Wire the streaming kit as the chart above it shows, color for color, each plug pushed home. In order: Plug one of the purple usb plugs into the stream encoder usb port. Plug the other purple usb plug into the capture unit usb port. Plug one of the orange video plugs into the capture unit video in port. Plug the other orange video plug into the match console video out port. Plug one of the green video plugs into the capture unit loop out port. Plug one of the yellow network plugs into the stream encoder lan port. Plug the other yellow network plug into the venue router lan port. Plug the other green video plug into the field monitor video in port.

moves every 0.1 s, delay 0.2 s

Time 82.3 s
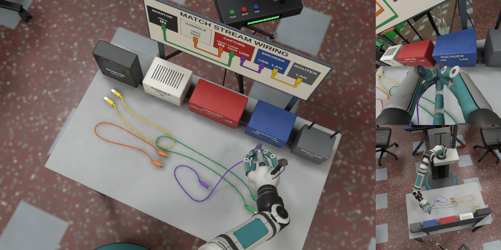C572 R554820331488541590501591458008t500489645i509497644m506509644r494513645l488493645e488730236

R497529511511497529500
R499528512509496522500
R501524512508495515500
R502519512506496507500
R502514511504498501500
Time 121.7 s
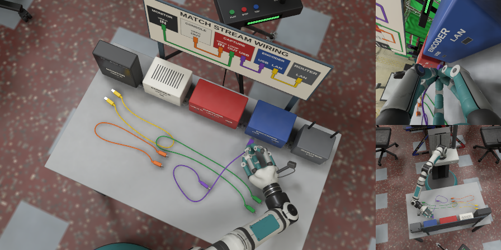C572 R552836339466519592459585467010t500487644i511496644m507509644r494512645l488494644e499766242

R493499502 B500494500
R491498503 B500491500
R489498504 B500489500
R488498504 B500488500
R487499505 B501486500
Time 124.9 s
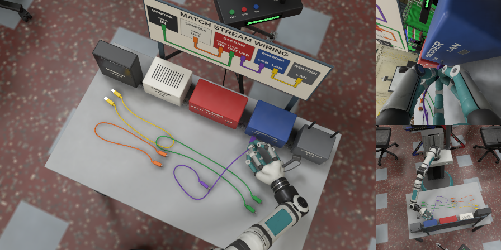C572 R555837342456518588460584463010t500487644i511496644m507509644r494512645l488494644e513767241

hold
R500499502
hold
R499499502l504502498
hold
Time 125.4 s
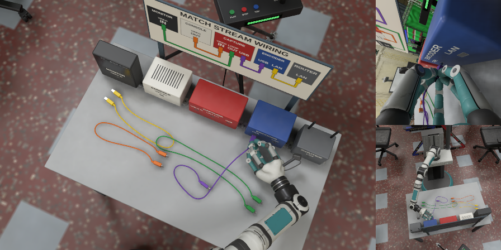C572 R555837343456518588459583463009t500487644i511496644m507509644r493513645l486495645e513768241

hold
hold
R501499501t500501500
R502499501t500500501i500501500m500501500r500497499l503501499
R503499501t500497502i503499502m502503502r498500501l499500501
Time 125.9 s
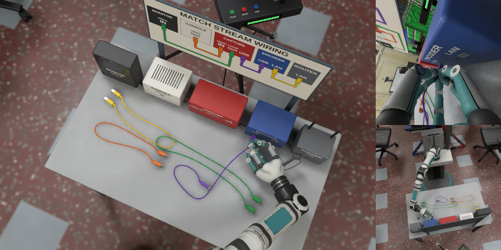C572 R555837343456518588459583463009t500487644i511496644m507509644r493513645l486495645e513768241

R502500501t500495502i506498503m504505503r497501501l497500502
R501500501r497501501
R500499500500500500500r498501500
Rr499500500
Ri501500500
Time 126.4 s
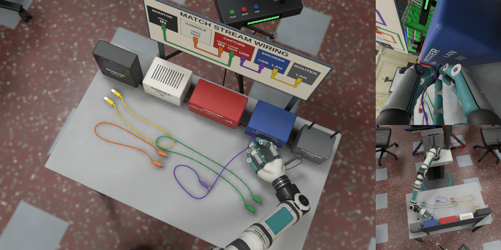C572 R557837344456518588459583463019t500483647i516494647m510514646r489516647l482494647e513769241

R499499500500501499500
R499499500500506498500r500498500l501500499
R499498499499511497500
R498498498499514496500r500497499
R498498498499514495500r501497499
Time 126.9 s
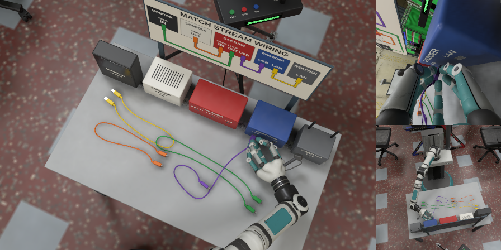C572 R557837344464519591458584466021t500482647i517494647m510514647r488516648l482494647e512763241

R498499498499514495500
R499499499499514495500r501497498
R498500499499514495500r501497498
R498500499499514495500r501497498l502502499
R498501499499515495500r500497499
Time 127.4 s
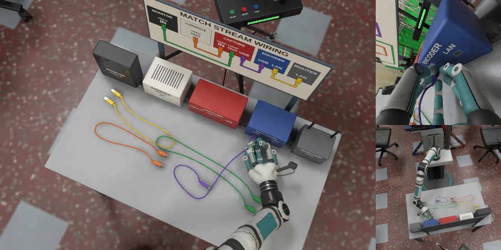C572 R557838343493523597458588476019t500482647i517494647m510514647r490515646l482493647e508748242

R499501499498514495500l502503499
R498500499499508497500
R499499499500503499500
Rl502504499
hold
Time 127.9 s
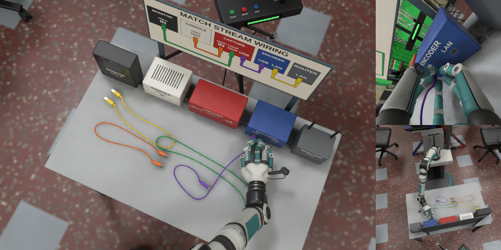C572 R557838343510524597459589481019t500482647i517494647m510514647r490515646l482493647e503742243

Rr499496500
Rt500502500i498501500m499499500r499498500l501502499
R499499500t500505500i495502500m497496500r499499500l500501500
R499499501t500505500r499500500
R498499501t500505500i495502500m497496500
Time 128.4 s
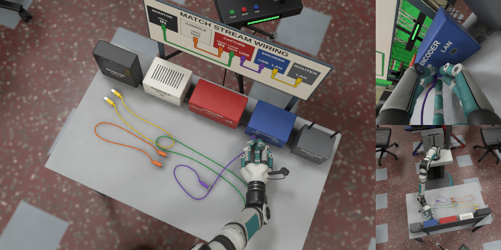C572 R557838343510524597459589481018t500484647i516495647m510513647r490516647l482493647e503742243

R498499501t500505500i495502500m497495500
Rt500505500i495502500m497495500
Rt500506500i494502500m496495500
Rt500506499i492502501m495493501
Rt500504497i492502497m496493497r502495498l504502498
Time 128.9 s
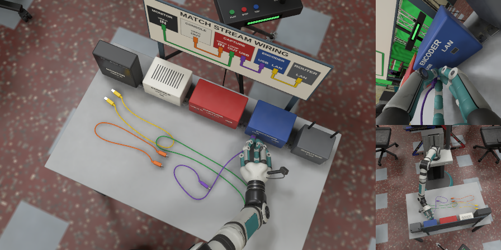C572 R557838343509524597459589481010t500491648i511497648m506509648r489517647l482493647e503742244

Ri492501494m497493494r503494497l505503497
Ri493501493
R499499500
Ri494501495
hold
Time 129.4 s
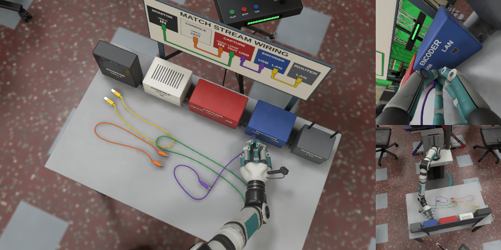C572 R557838343509524597459589481005t500492646i510498648m501506646r491515646l484493646e503742244

Ri494502496
hold
Rm500497498
hold
Ri494501497
Rt500502499m500497499l503502499
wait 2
Rr501496498l502503499
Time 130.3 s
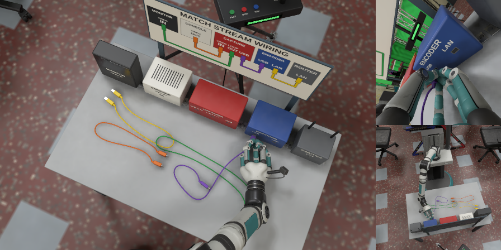C572 R556838343509524597459589481005t500492646i511498647m502506646r491515646l485493646e503742244

hold
hold
Ri495501498
Rm499497499
Ri495501497
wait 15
Rt500500499i497500498m501499499r500496499
Rt500495500i502499499m504503500r499498500l500502500
Rt500491500i506497499m507507500r499499500l499501500
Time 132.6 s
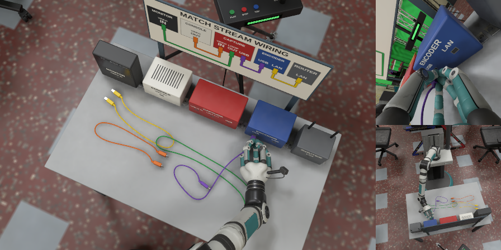C572 R556838343509524597459589481005t500492646i512498647m501506646r491515646l485493646e503742244

Rt500491501i507497500m507508501r498499500l498501501
Ri505498500r498498500
Rm503504501l499502500
Rt500499500i500499500
R500499500m501501500
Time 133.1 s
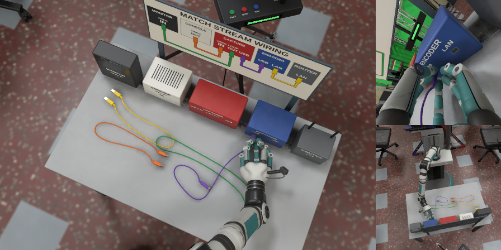C572 R556838343509524597459589481020t500482647i519495647m509514646r489516647l482493647e503742244

Rm501500500r499497499l500503500
Rl501503500
Ri499500500m501500500
Rr500496499
Rt500501500m500499500
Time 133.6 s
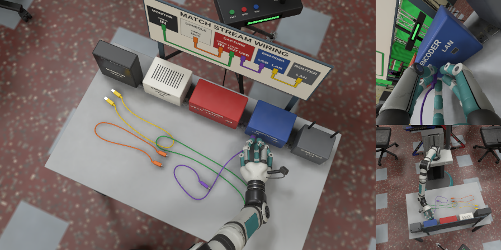C572 R557838344509524597459589481021t500482647i517495647m510515646r489516647l482494647e503742244

Rt500504500i496501500m498497500r502495499l501501499
Rt500505500i495501500m498496500r503495499
Rt500505500m497496500r503495499
Rt500505500i495502500m497496500r503494500
Rt500505500i495502500m497496500
Rt500505500i495502500m497496500r503493499
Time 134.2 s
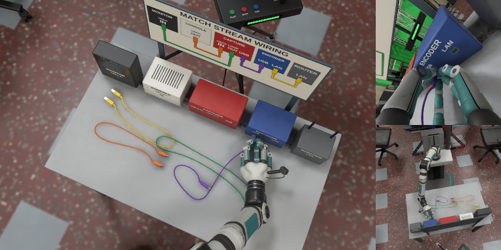C572 R557838344509524597459589481011t500488647i513496647m507510647r492514648l482493647e503742244

Rt500506500i493502500m496495500r504492499
Rt500506499i492502501m495493501r504491500
Rt500503498i491502500r505490499
Rt500504497i492502494m496494494r504492494l505503498
Rt500504497
